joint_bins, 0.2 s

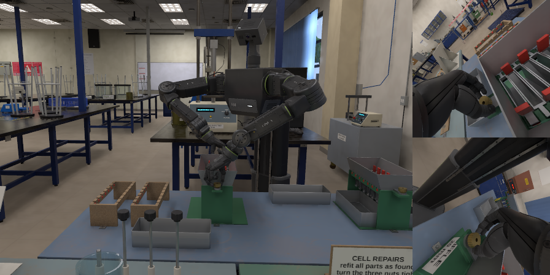R joints 83 32 -126 123 98 -29 -86, 260 -12 183, 17 31 -94, -88 47 0, 21, tips 7 17 105, 18 47 102, 5 55 104, -8 34 55, -18 33 50. L joints 83 60 -117 99 67 -22 18, 516 258 180, -1 0 -100, -82 57 1, 23, tips 18 -16 105, 19 -53 104, 5 -50 103, -8 -34 55, -18 -33 50. Torso joints 912. Base. Camera 1284 1167 562, -61 -77 -17, -78 62 1

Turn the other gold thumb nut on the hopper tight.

123 138 137 121 141 115 108 75 128 128 128 128 134 130 128 128 128 128 128 128 128 128 128 134 137 119 135 130 132 123 77 128 128 128 128 127 128 128 123 129 128 128 128 128 128 128 128 128 128 128
